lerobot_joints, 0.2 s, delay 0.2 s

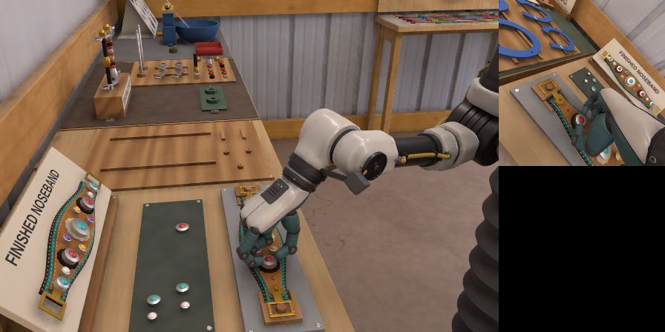R joints -6 10 108 4 -64 9, 424 -288 21, 3 0 -100, 99 -9 3, 11, tips 18 29 107, 19 64 108, 6 46 63, -10 42 56, -22 42 51. Torso joints 435. Base. Camera 749 207 498, -45 -77 -46, -86 51 0
{"j1.pos": -5.6, "j2.pos": 10.3, "j3.pos": 108.1, "j4.pos": 4.4, "j5.pos": -63.5, "j6.pos": 9.5, "grip.pos": 11, "thumb_x.pos": 18.1, "thumb_y.pos": 28.9, "thumb_z.pos": 106.8, "index_x.pos": 18.6, "index_y.pos": 63.6, "index_z.pos": 108.4, "middle_x.pos": 6.4, "middle_y.pos": 45.5, "middle_z.pos": 62.8, "ring_x.pos": -10.4, "ring_y.pos": 42.4, "ring_z.pos": 56.2, "little_x.pos": -22.1, "little_y.pos": 42.1, "little_z.pos": 50.9, "t1.pos": 434.6, "forward.pos": 0.0, "left.pos": 0.0, "turn_left.pos": 0.0}

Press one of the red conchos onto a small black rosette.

{"j1.pos": -5.7, "j2.pos": 9.9, "j3.pos": 105.6, "j4.pos": 4.2, "j5.pos": -61.0, "j6.pos": 9.1, "grip.pos": 0, "thumb_x.pos": 20.9, "thumb_y.pos": 51.9, "thumb_z.pos": 94.5, "index_x.pos": 22.7, "index_y.pos": 41.6, "index_z.pos": 94.2, "middle_x.pos": 6.4, "middle_y.pos": 44.7, "middle_z.pos": 63.5, "ring_x.pos": -10.6, "ring_y.pos": 42.6, "ring_z.pos": 56.0, "little_x.pos": -21.1, "little_y.pos": 41.1, "little_z.pos": 51.9, "t1.pos": 434.5, "forward.pos": 0.0, "left.pos": 0.0, "turn_left.pos": 0.0}
